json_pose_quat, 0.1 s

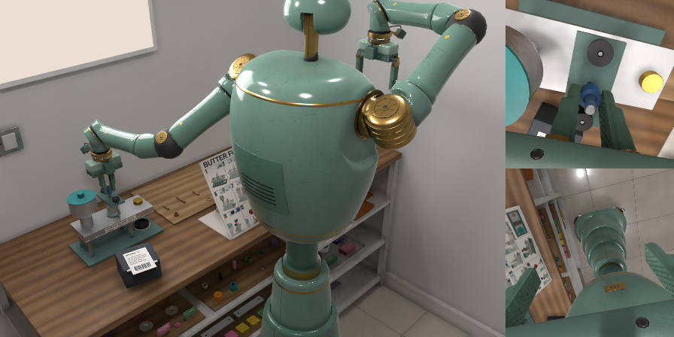R 347 26 582, 0 0 -100, 0 -100 0, 110. L -300 629 215, 1 0 -100, 100 -1 1, 21. Base. Camera -934 -829 1113, 58 65 -48, 73 -68 -3
{"right": {"position": [0.347, 0.026, 0.582], "rotation": [0.000, -1.000, 0.000, 0.001], "gripper": 0.110}, "left": {"position": [-0.300, 0.629, 0.215], "rotation": [0.002, 0.710, 0.704, 0.002], "gripper": 0.021}, "base": [0.000, 0.000, 0.000]}

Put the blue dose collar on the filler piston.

{"left": {"position": [-0.300, 0.629, 0.210], "rotation": [0.001, 0.710, 0.704, 0.002], "gripper": 0.015}}
